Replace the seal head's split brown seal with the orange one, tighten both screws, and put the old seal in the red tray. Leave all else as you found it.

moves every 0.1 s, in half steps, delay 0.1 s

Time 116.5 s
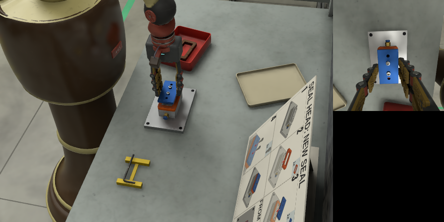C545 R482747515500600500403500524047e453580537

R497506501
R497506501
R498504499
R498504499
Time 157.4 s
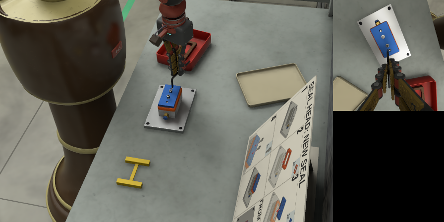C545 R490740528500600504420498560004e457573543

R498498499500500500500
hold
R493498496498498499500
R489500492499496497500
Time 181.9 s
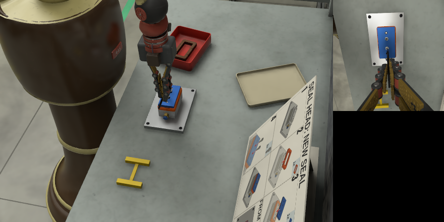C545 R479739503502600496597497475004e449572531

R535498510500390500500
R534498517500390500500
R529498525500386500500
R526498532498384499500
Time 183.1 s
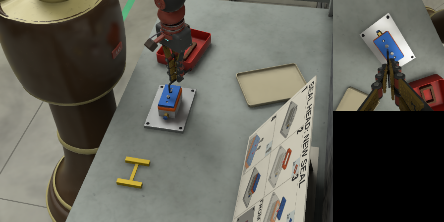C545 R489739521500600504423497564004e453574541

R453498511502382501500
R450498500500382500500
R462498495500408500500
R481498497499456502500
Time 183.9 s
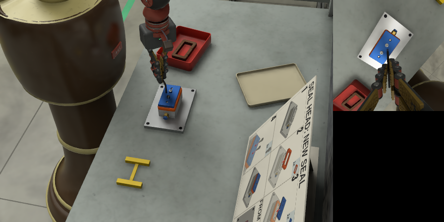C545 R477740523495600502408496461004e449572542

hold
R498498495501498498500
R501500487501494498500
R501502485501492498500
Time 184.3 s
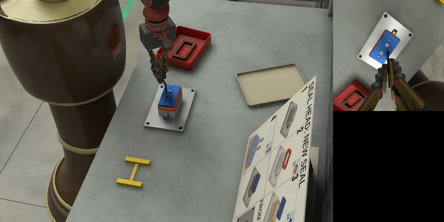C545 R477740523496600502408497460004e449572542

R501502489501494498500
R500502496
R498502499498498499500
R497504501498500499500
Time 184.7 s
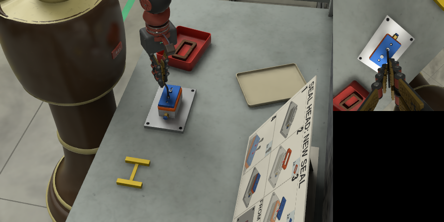C545 R478741520497600503410498457004e450573540

R499504502500506500500
R499504502500508500500
hold
hold
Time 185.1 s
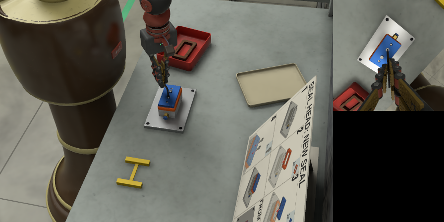C545 R478742520497600502409498459004e450574540

R514498503502550501500
R529496505503598499500
R535496499501616498500
R534496491499618497500
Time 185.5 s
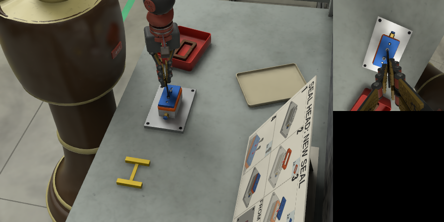C545 R481742521497600504400497495004e452575540

R530496482499618497500
R526496478499618497500
R521496470501618498500
R514496467501616498500
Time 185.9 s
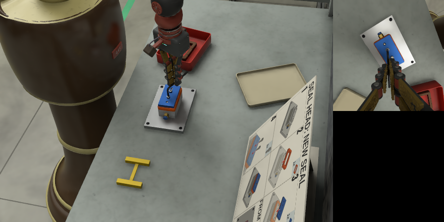C545 R488742518501600504433498574004e455575538

R504496463498616499500
R497496464498616499500
R489496466500618500500
R482496467500618500500
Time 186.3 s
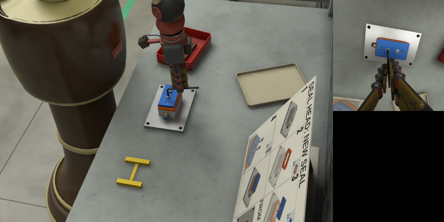C545 R491742511504600502504498600004e455575533

R474498472500614500500
R470498479500612500500
R467498486502610501500
R465498492502608501500
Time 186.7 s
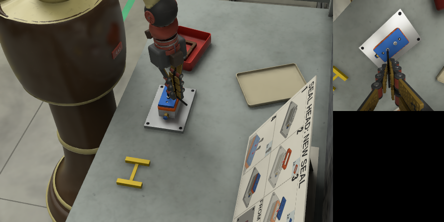C545 R486742504505600498586497552004e454574530

R466498500502606501500
R465498506502606501500
R466498511502608501500
R470498518502608501500
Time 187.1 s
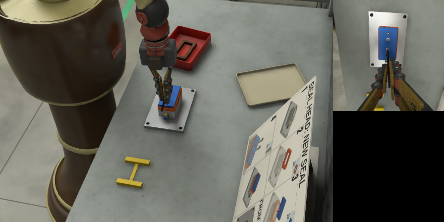C545 R479742503502600496596497473004e451574529

R475496525500608500500
R479496530500608500500
R484498533503612499500
R492498535504616497500
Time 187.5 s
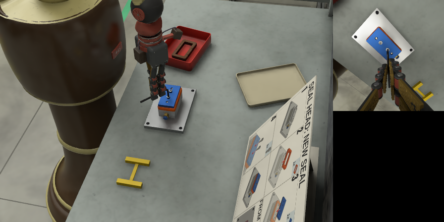C545 R473742508498600495547497412004e448574534

R499494527503588499500
R500482500500502500500
R500476475500426500500e489486494
R502482467500396500500e496494486
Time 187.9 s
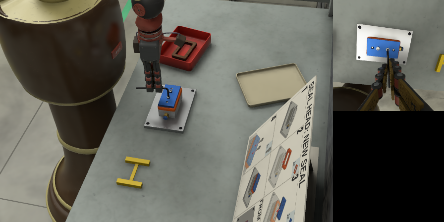C545 R473741512497600497498497400004e446573538

R508494468499390502500
R516498470497390501500
R522498476499392502500
R527496480500392500500
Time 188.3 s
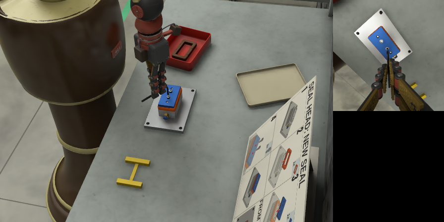C545 R475739505499600496571497430004e447572534

R530496487500394500500
R532496495498394499500
R536496501498390499500
R536496509498390499500
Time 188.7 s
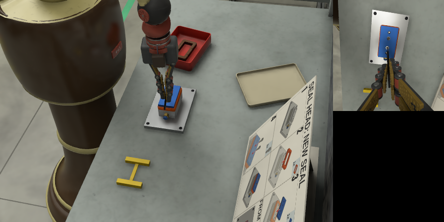C545 R482739502502600497600498503004e450573531

R534498517500390500500
R529498525499390502500
R525498530500390500500
R519498536500390500500
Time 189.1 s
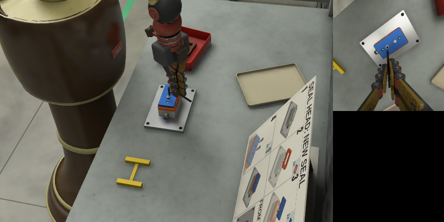C545 R490739505504600499565498576004e454574532

R512498541500390500500
R504498543500390500500
R493500542500390500500
R484500541500390500500
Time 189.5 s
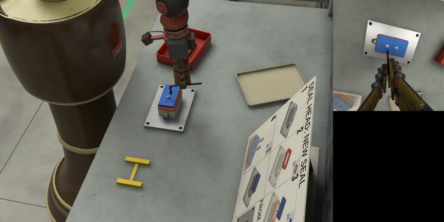C545 R493739513503600502488498599004e455574537

R478498536500396500500
R478498527500420500500
R482498515500448500500
R490498506502476501500
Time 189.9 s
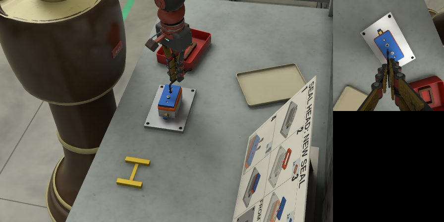C545 R490740521501600503428498569004e454574541

hold
R498498499500500500500
hold
hold
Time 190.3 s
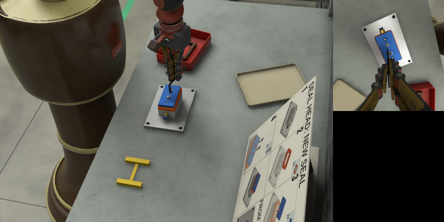C545 R488740522500600504417498556004e454574541

R492498493499496497500
R489500487499494497500
R488502489
R492502493500496500500
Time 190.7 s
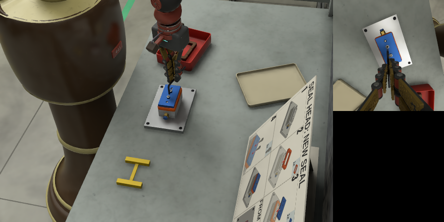C545 R487740521501600504416499554004e453574540

R495502497
R498502499
R500504500498504499500
R500506500498508499500
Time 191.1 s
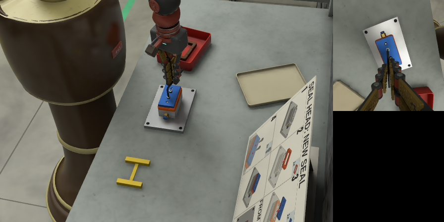C545 R487741520501600504415499553004e453575539

hold
hold
hold
R507496488503550499500
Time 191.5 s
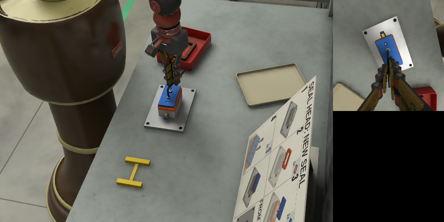C545 R487742520501600503417499556004e454575539

R518494476503598499500
R516496467500614500500
R510496465498616499500
R501496464498616499500
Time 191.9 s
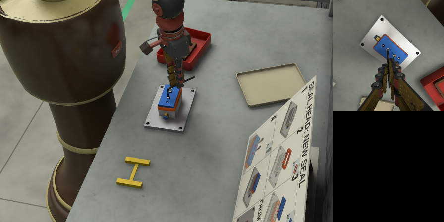C545 R490742515503600503461498592004e455576536

R492496464498614499500
R484496466501616498500
R478496470501616498500
R473498474500612500500
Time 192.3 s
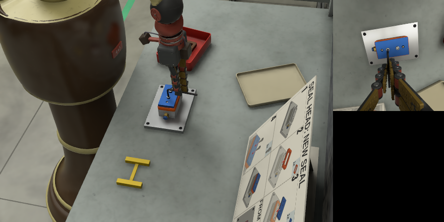C545 R490742508505600499546498589004e455575532

R469498481501610503500
R467498489501610503500
R464498494500610500500
R464498503500610500500
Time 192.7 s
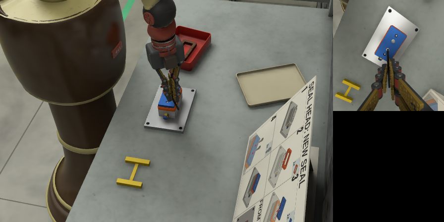C545 R484742503502600497597498524004e453575530

R466498509500610500500
R468498517502612501500
R471498520503614499500
R476498528501616498500
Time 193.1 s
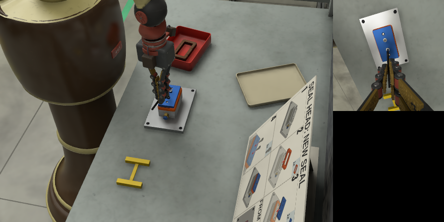C545 R477742504500600495589498454004e449575532

R483496532500614500500
R489490524502580501500
R496482511
R502480492500472500500
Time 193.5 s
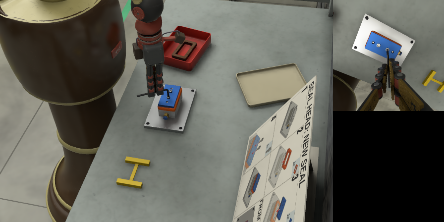C545 R473742510497600497521498402004e446574536

R508482477500420500500
R515486472500392500500
R522494476499386502500
R527496483499388502500
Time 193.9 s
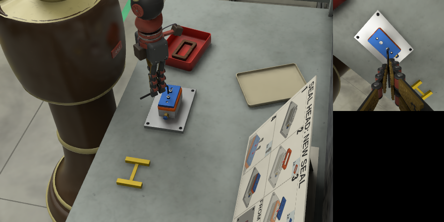C545 R474739507498600497555498416004e446572535

R532498492499388502500
R537496500498388499500
R539496508498386499500
R541498518500384500500
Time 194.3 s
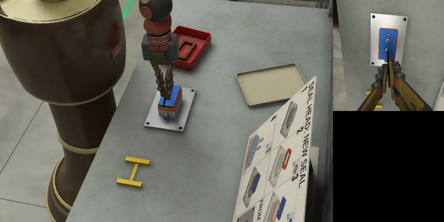C545 R482739504501600496600499497004e450572533

R541500525500384500500
R536500534500384500500
R532500542500384500500
R521502548500384500500
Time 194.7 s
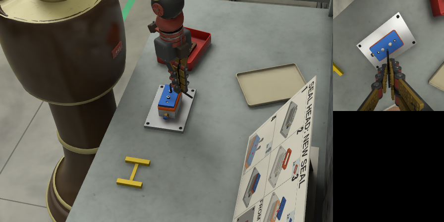C545 R491739509503600498566499575004e455573535

R513502551500386500500
R505500544500404500500
R499500531501430498500
R498500517501460498500
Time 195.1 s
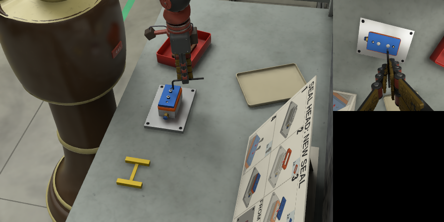C545 R495740519503600501490500600004e458574540

R497498505500484500500
R498496499
hold
hold
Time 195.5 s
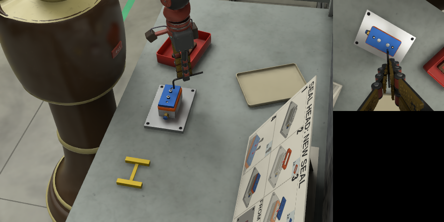C545 R495740521503600502472499596004e458574541

R492498498503502499500
R484500496
R485500494503502499500
R489500496500502500500
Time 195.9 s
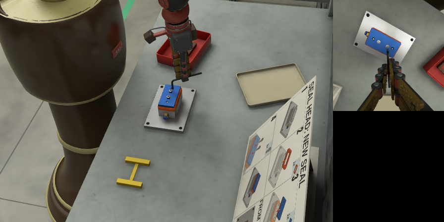C545 R494740521503600503473498596004e457574540

R492502498
R496504500
R497504501500502500500
R498504499500506500500
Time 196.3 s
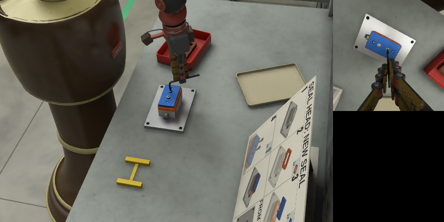C545 R492741520504600503474498597004e457575539

R497504496500506500500
hold
R497500501
hold
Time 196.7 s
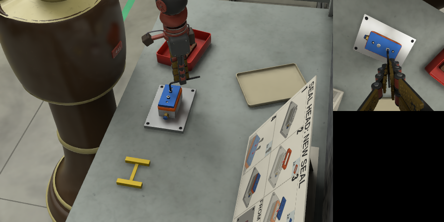C545 R492742520503600503478498597004e457575539

R497500501501502498500
R497498489501530498500e497506494
R496496475500576500500e498506487
R490496467500604500500e502504483
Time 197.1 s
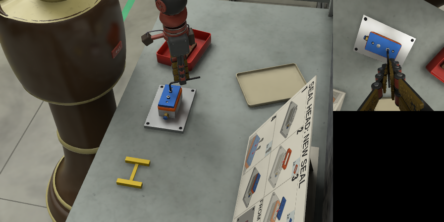C545 R492742519504600503486498599004e457575538

R484496466500612500500
R478498470500612500500
R473498474502608501500
R469498481502606501500
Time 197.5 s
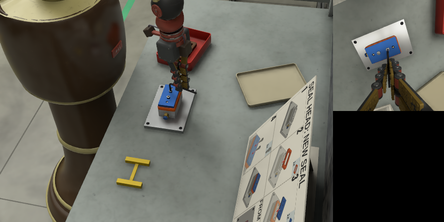C545 R490742512505600499563497578004e456575535

R466496488499608502500
R464496494499606502500
R465498501502606501500
R467498507504602502500
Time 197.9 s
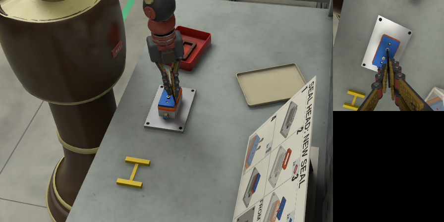C545 R484742509503600496600497509004e454574533

R470498509502588501500
R476496510501568503500
R487496507501538503500
hold
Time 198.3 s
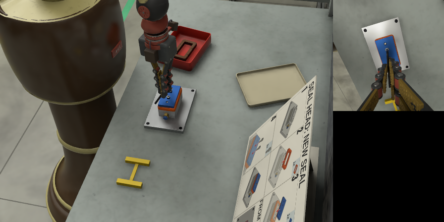C545 R479742510501600495586497449004e451574535

R495496502
hold
R494496503500514500500
R487496511502542501500
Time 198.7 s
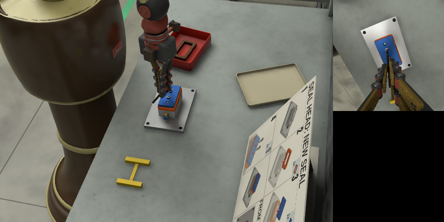C545 R478742510500600496584498445004e451574535

R481496517502568501500
R483496523502578501500
R484496525502580501500
R487496527503580499500
